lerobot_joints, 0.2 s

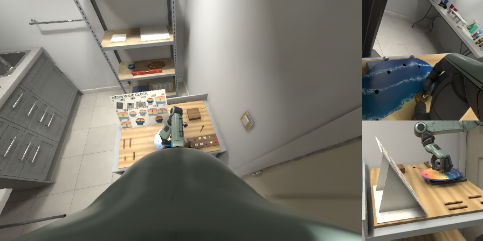R joints -1 20 67 28 -112 -130, 491 81 60, 0 0 -100, -71 70 0, 16, tips 22 32 129, 23 81 131, 8 52 90, -13 49 79. Torso joints 822. Base. Camera 98 -3 968, 53 -2 -85, -4 -100 0
{"j1.pos": -1.0, "j2.pos": 19.9, "j3.pos": 66.7, "j4.pos": 27.7, "j5.pos": -111.8, "j6.pos": -129.8, "grip.pos": 14, "thumb_x.pos": 22.5, "thumb_y.pos": 31.8, "thumb_z.pos": 128.7, "index_x.pos": 23.2, "index_y.pos": 81.1, "index_z.pos": 130.8, "middle_x.pos": 7.9, "middle_y.pos": 52.5, "middle_z.pos": 89.6, "ring_x.pos": -13.4, "ring_y.pos": 48.6, "ring_z.pos": 79.3, "t1.pos": 822.3, "forward.pos": 0.0, "left.pos": 0.0, "turn_left.pos": 0.0}

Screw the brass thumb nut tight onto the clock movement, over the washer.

{"j1.pos": -1.0, "j2.pos": 19.9, "j3.pos": 66.7, "j4.pos": 27.6, "j5.pos": -111.7, "j6.pos": -129.6, "grip.pos": 10, "thumb_x.pos": 22.5, "thumb_y.pos": 35.8, "thumb_z.pos": 128.7, "index_x.pos": 23.3, "index_y.pos": 77.1, "index_z.pos": 130.8, "middle_x.pos": 7.9, "middle_y.pos": 52.5, "middle_z.pos": 89.7, "ring_x.pos": -13.4, "ring_y.pos": 48.7, "ring_z.pos": 79.5, "t1.pos": 822.3, "forward.pos": 0.0, "left.pos": 0.0, "turn_left.pos": 0.0}
